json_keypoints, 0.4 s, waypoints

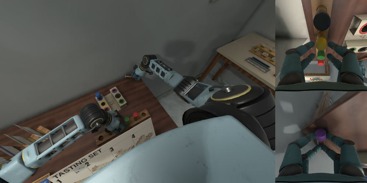R 602 -322 808, 39 27 -88, -75 65 -14, 24, tips 18 -21 131, 19 19 131, -19 7 131, -19 -7 131. L 314 -58 886, -1 -34 -94, 100 -4 0, 33, tips 19 25 131, 19 -24 131, -19 -24 131, -19 24 131. Base. Camera 113 -39 1472, 45 -29 -84, -54 -84 0
{"right": {"points": [554.8, -353.8, 914.2, 618.5, -336.4, 811.5, 585.4, -307.5, 805.4], "thumb": [18.4, -21.0, 131.2], "index": [18.6, 19.5, 131.0], "middle": [-18.6, 7.2, 131.0], "ring": [-18.6, -7.4, 131.1]}, "left": {"points": [315.0, -16.6, 998.9, 340.2, -58.9, 886.3, 287.4, -56.9, 886.1], "thumb": [18.6, 24.7, 131.0], "index": [18.6, -24.3, 131.3], "middle": [-18.6, -24.0, 130.8], "ring": [-18.6, 24.0, 130.5]}, "base": [0.0, 0.0, 0.000]}

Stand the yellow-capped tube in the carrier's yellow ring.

{"right": {"points": [554.2, -353.5, 914.1, 612.0, -331.0, 810.4, 590.6, -312.4, 806.5], "thumb": [18.4, -19.2, 131.1], "index": [18.6, 16.9, 130.9], "middle": [-18.6, 5.6, 130.2], "ring": [-18.6, -5.7, 130.2]}, "left": {"points": [315.0, -16.5, 998.9, 340.3, -58.8, 886.3, 287.2, -56.8, 886.1], "thumb": [18.5, 25.0, 131.0], "index": [18.6, -24.7, 131.2], "middle": [-18.6, -23.9, 130.7], "ring": [-18.6, 23.6, 130.7]}}
